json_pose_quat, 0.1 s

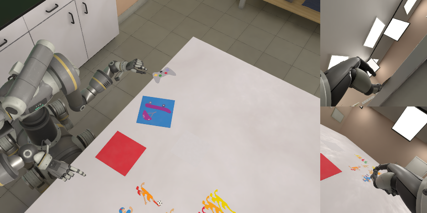R 584 -71 142, 35 26 -90, 85 31 42, 0, tips 27 65 80, 24 92 102, 5 34 53, -8 32 50, -18 31 46. L 278 606 10, 82 50 -27, -28 -5 -96, 12, tips 13 -22 104, 13 -57 105, 5 -36 62, -8 -33 55, -18 -33 50. Camera 1194 -209 1397, -40 42 -82, 70 72 2
{"right": {"position": [0.584, -0.071, 0.142], "rotation": [0.074, 0.547, 0.807, 0.210], "gripper": 0.000, "thumb": [0.027, 0.065, 0.080], "index": [0.024, 0.092, 0.102], "middle": [0.005, 0.034, 0.053], "ring": [-0.008, 0.032, 0.050], "little": [-0.018, 0.031, 0.046]}, "left": {"position": [0.278, 0.606, 0.010], "rotation": [0.542, -0.674, 0.424, -0.271], "gripper": 0.012, "thumb": [0.013, -0.022, 0.104], "index": [0.013, -0.057, 0.105], "middle": [0.005, -0.036, 0.062], "ring": [-0.008, -0.033, 0.055], "little": [-0.018, -0.033, 0.050]}}

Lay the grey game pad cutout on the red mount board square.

{"right": {"position": [0.584, -0.070, 0.142], "middle": [0.005, 0.034, 0.054]}, "left": {"position": [0.293, 0.613, 0.004], "rotation": [0.552, -0.689, 0.367, -0.293], "gripper": 0.008, "thumb": [0.013, -0.025, 0.103], "index": [0.013, -0.052, 0.104], "middle": [0.006, -0.036, 0.061], "ring": [-0.008, -0.033, 0.054], "little": [-0.018, -0.033, 0.049]}}
